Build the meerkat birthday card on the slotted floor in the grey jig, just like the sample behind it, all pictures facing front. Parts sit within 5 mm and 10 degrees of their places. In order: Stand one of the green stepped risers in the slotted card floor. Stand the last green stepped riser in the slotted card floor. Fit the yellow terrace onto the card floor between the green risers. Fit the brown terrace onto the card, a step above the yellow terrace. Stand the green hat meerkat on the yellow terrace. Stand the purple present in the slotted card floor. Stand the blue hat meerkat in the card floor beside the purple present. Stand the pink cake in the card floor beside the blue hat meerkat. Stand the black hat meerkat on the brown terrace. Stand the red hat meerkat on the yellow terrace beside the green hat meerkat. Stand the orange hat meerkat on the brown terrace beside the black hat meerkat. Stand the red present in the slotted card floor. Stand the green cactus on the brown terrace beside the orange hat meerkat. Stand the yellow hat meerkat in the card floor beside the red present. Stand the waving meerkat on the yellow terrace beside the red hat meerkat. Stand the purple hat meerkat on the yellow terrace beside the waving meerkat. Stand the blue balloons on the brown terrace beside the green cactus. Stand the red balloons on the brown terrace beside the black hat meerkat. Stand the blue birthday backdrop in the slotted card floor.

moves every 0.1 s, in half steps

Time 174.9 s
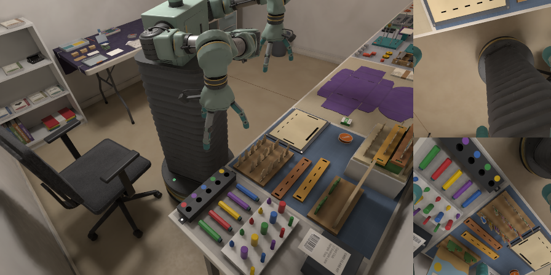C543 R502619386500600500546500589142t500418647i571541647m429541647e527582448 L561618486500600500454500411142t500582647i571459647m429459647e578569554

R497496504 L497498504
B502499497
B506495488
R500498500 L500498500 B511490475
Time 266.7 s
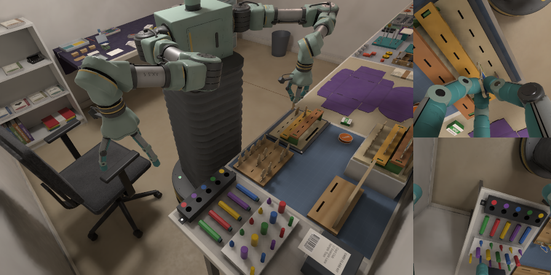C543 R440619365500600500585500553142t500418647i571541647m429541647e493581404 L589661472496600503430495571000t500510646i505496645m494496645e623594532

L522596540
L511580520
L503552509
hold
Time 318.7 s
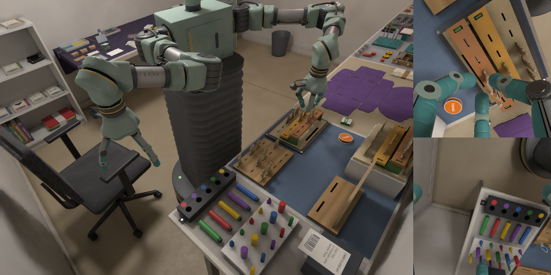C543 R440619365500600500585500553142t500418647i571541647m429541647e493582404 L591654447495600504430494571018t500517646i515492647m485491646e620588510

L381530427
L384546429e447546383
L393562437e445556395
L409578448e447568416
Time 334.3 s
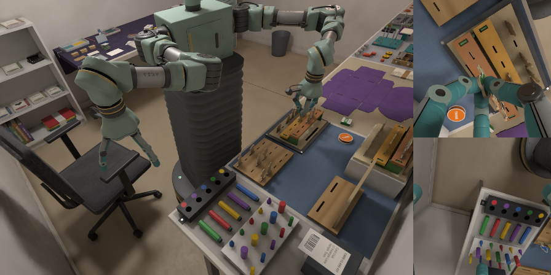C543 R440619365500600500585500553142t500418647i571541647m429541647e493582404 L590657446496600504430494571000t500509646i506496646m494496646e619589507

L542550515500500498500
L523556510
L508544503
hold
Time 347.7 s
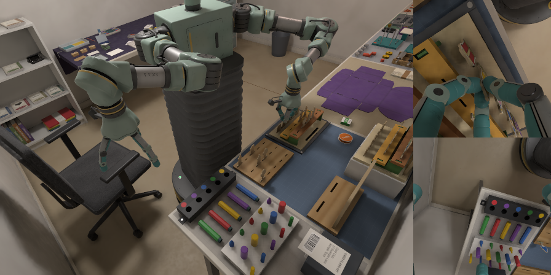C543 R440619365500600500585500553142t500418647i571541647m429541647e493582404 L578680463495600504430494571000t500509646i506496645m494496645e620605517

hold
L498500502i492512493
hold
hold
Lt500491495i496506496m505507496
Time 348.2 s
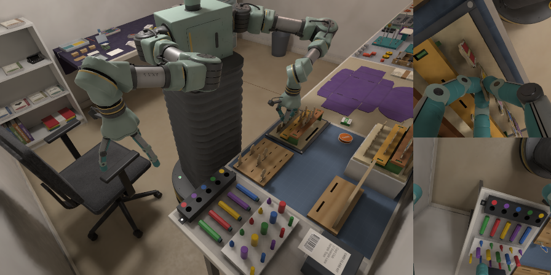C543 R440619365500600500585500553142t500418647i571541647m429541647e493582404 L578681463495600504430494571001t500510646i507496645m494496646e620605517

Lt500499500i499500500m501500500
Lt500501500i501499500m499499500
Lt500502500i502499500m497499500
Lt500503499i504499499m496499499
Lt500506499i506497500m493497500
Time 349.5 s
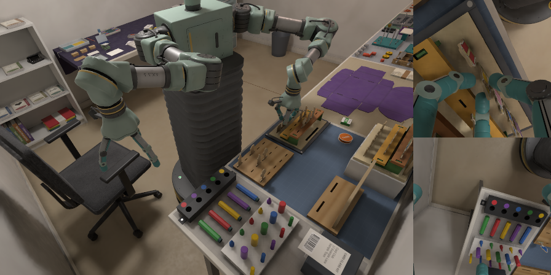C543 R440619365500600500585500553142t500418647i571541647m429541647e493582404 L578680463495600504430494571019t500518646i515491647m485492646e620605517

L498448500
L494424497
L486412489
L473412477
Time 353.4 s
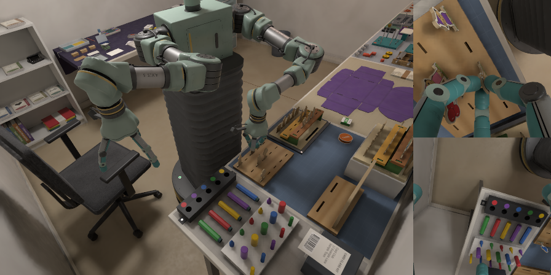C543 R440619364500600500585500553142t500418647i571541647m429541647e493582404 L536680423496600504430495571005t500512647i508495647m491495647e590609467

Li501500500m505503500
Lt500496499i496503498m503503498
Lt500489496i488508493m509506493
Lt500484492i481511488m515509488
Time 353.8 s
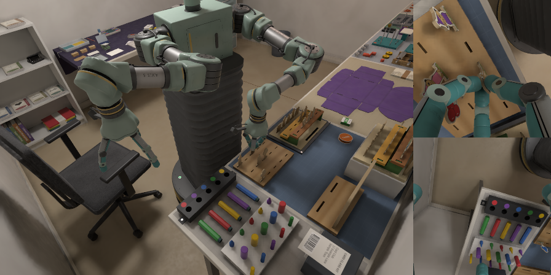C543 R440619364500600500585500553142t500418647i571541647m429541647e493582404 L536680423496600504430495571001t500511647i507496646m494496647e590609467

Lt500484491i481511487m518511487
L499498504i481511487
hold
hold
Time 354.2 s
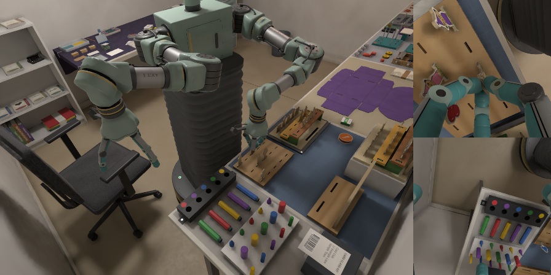C543 R440619364500600500585500553142t500418647i571541647m429541647e493582404 L536680423496600504430495571000t500510646i505496646m494496646e590609467

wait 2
L500498502
L500496502
L500484502
L501466504e502486498
L509440508e512470502
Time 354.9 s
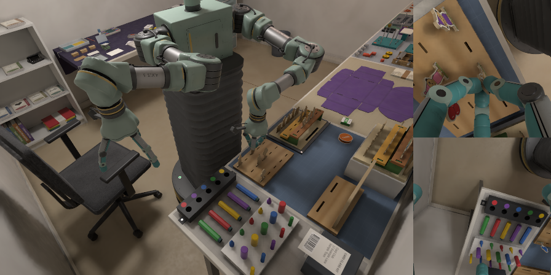C543 R440619364500600500585500553142t500418647i571541647m429541647e493582404 L536678423496600504430495571000t500510646i505496646m494496646e590608467

L522422516
L544414530
L567420548
L591434562
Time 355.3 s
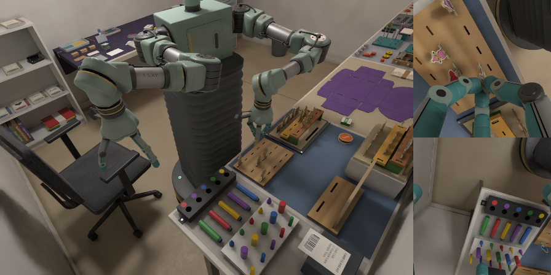C543 R440619364500600500585500553142t500418647i571541647m429541647e493581404 L542665427496600503430495571000t500510646i505496646m494496646e596600471

L607450575
L618464581e581472607
L622474584e575480616
L622480584
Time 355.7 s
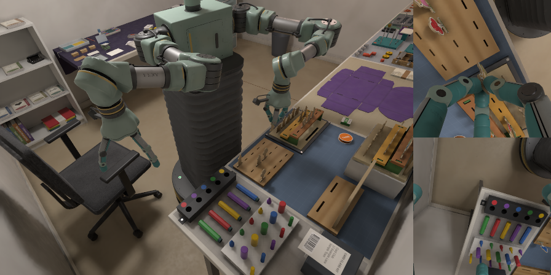C543 R440619364500600500585500553142t500418647i571541647m429541647e493581404 L560659439496600503430495571000t500510646i505496646m494496646e610594488

L622486582
L618498581
L611512576
L590530564
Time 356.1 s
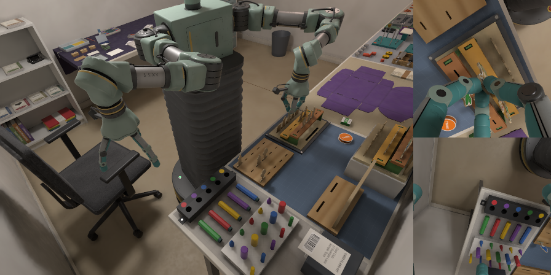C543 R440619365500600500585500553142t500418647i571541647m429541647e493581404 L580658452496600503430495571000t500510646i505496646m494496646e620591509

L569548548
L542560529
L522562516
L507544507
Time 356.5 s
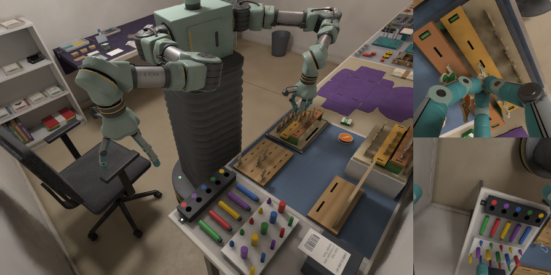C543 R441619365500600500585500553142t500418647i571541647m429541647e493581404 L590667458496600504430494571000t500510646i505496646m494496646e622595518

hold
hold
hold
L498498502
hold
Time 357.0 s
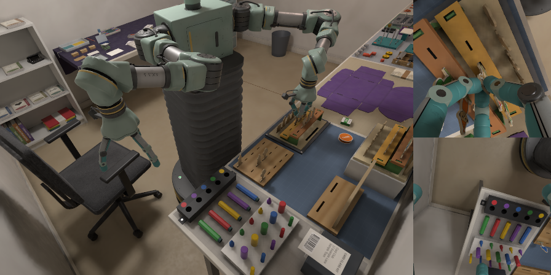C543 R440619365500600500585500553142t500418647i571541647m429541647e493581404 L590670458496600504430495571000t500510646i505496646m494496646e622597519

hold
hold
L496498499
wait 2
L498496500
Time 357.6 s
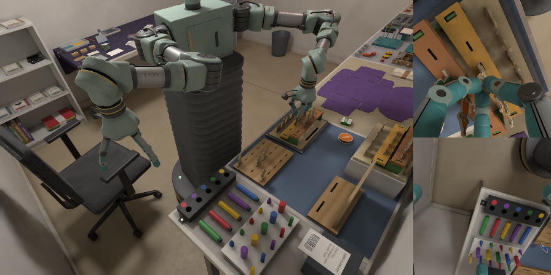C543 R440619365500600500585500553142t500418647i571541647m429541647e493581404 L590670458496600504430495571000t500510646i505496646m494496646e622597518

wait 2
L498498502
L498502502498502500500
L498506502498502502500
L500508502
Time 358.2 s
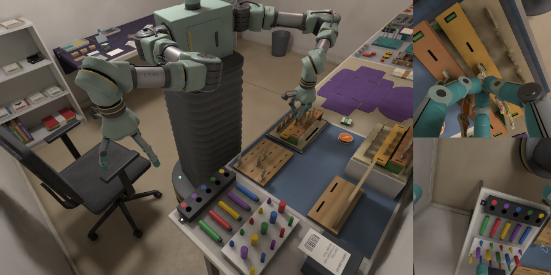C543 R440619365500600500585500553142t500418647i571541647m429541647e493581404 L590671458496600503430495572000t500510646i505496646m494496646e622597518

L500506500
L498504500
L498506502
L498510502
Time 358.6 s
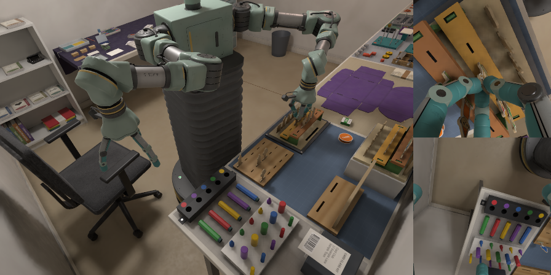C543 R440619365500600500585500553142t500418647i571541647m429541647e493581404 L590672458495600503430495572000t500510646i505496646m494496646e622598519

L498512502
L498512502
hold
hold
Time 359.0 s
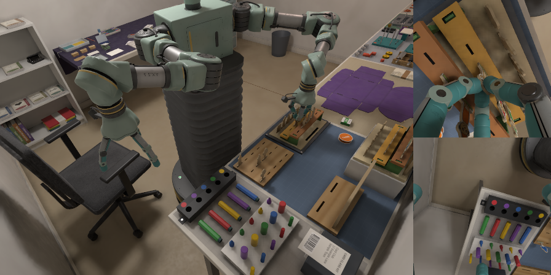C543 R440619365500600500585500553142t500418647i571541647m429541647e493581404 L590674458495600503430495572000t500510646i505496646m494496646e621599519

hold
hold
L498498502
hold
L498498502
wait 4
Li483511487m517510487
Lm516510487
Li484511487
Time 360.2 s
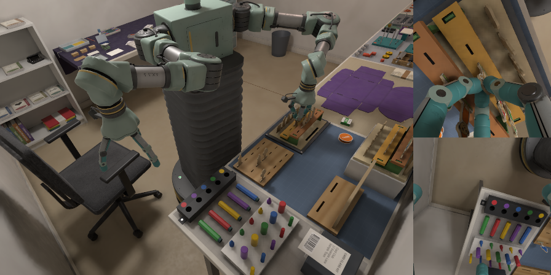C543 R440619365500600500585500553142t500418647i571541647m429541647e493581404 L590674458495600503430495572000t500510646i505496646m494496646e621599518

Lm515510487
Li485511487m515510488
Lt500488494i489509491m511508491
Lt500496498i498504497m502503497
L500502502t500501500i504500500m496500500
Lt500502500i505499500m495499500
Lt500503500i506499501m494499501
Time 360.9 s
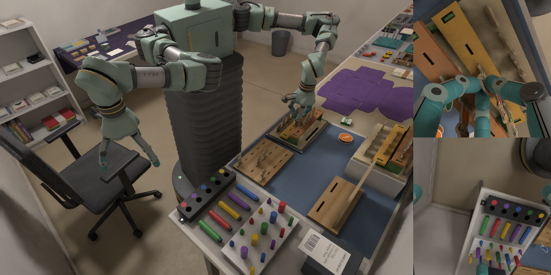C543 R440619365500600500585500553142t500418647i571541647m429541647e493581404 L590674458495600503430495572006t500512647i508495645m490495645e621599519

Lt500503500i505498501m495498501
Lt500506500i507496501m494497501
Lt500504500
Lt500502500i504498501
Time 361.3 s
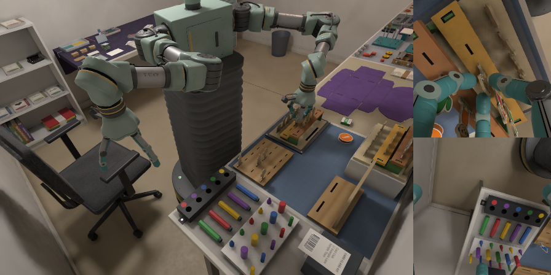C543 R440619365500600500585500553142t500418647i571541647m429541647e493581404 L590675458495600503430495572019t500518646i515491646m484492646e621599519

Lm499499500
hold
Li499500500m501499500
Li499500500
L498496500
L500492500
L498480500
L498464502
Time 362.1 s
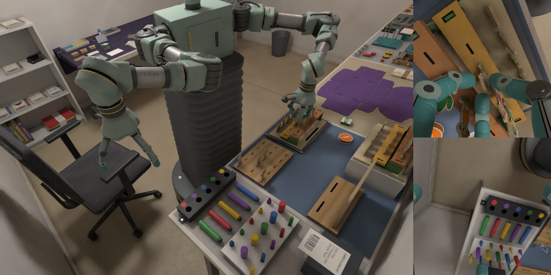C543 R440619365500600500585500553142t500418647i571541647m429541647e493581404 L590674458495600503430495572020t500518647i516491647m484491646e621599519

L492442499
L485424493
L469418478
L447426465
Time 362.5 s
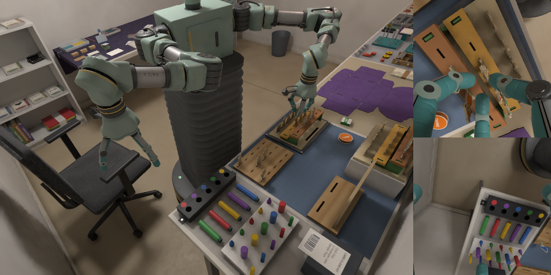C543 R440619365500600500585500553142t500418647i571541647m429541647e493581404 L588663457495600503430495571020t500518647i516491647m484491646e622593517

L422444446
L400462430
L388480420
L380492417
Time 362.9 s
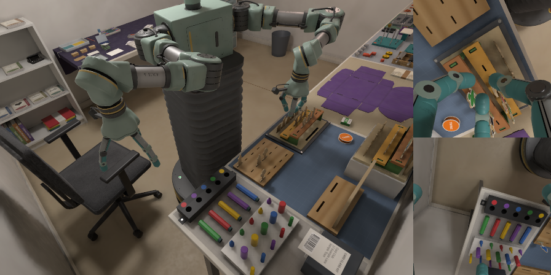C543 R440619365500600500585500553142t500418647i571541647m429541647e493582404 L574656446495600503430495572020t500518647i516491647m484491646e617590502

L378500416500500498500
L378502416
L380504417e417518380
L380504417e411520389
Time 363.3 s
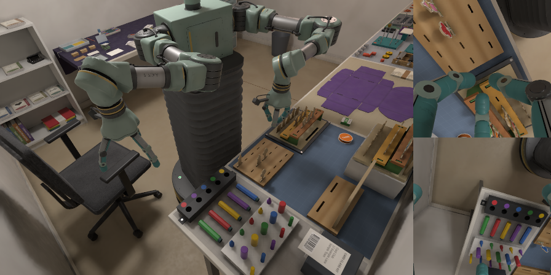C543 R440619364500600500585500553142t500418647i571541647m429541647e493581404 L554657432496600504430495572020t500518647i516491647m484491646e605592480

L380506417e404520396
L382508417500498500500e395516401
L386520420e392520410
L391534425e392530423
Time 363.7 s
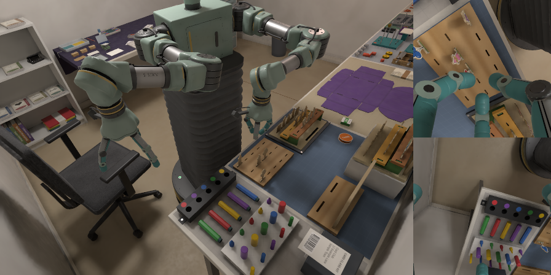C543 R440619364500600500585500553142t500418647i571541647m429541647e493581404 L535658418497600504430495571020t500518647i516491647m484491646e588595463

L409548438
L431562454
L460576475
L480584488
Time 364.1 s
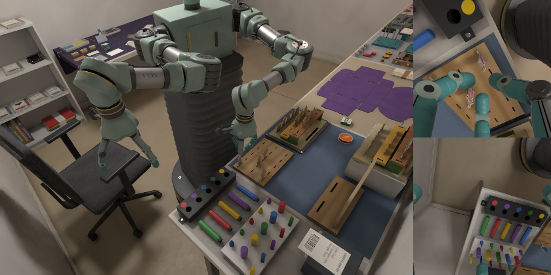C543 R440619364500600500585500553142t500418647i571541647m429541647e493581404 L522668409497600504430495571020t500518647i516491647m484491646e574601455

L494574499
L500558502
L502532502
L500514502
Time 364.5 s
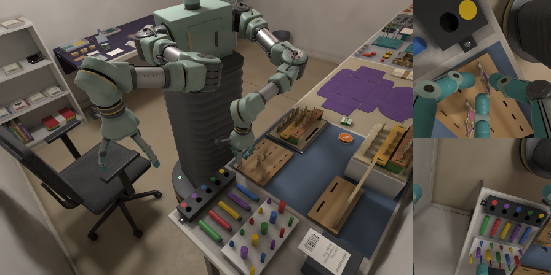C543 R440619364500600500585500553142t500418647i571541647m429541647e493581404 L521679408496600504430495571020t500518647i516491647m484491646e572608455

hold
hold
hold
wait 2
L503496505
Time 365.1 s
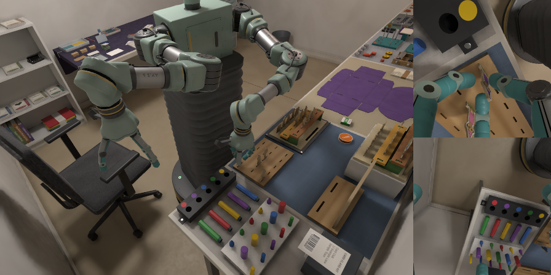C543 R440619364500600500585500553142t500418647i571541647m429541647e493581404 L521680408496600504430495571020t500518647i516491647m484491646e571608455

L503496507
hold
hold
hold
Lt500497500i497502500m502501501
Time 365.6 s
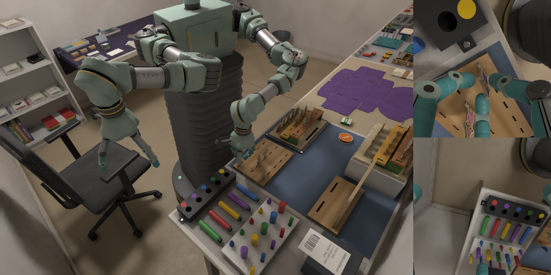C543 R440619364500600500585500553142t500418647i571541647m429541647e493581404 L521680408496600504430495571020t500518647i516491647m484491646e572608456

Lt500495500i495503500m503502501
Lt500495500m504502500
Lt500495500i495503500m505503500
Lt500495500i495503500m505503500
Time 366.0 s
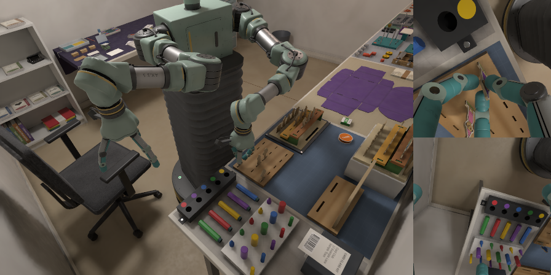C543 R440619364500600500585500553142t500418647i571541647m429541647e493581404 L521680408496600504430495571009t500512647i511494647m488493647e572608456

Lt500495500i495503500m505503500
Lt500500499i499500499m506503499
Lt500501499m506504499
Lt500492497i492506496m507505496
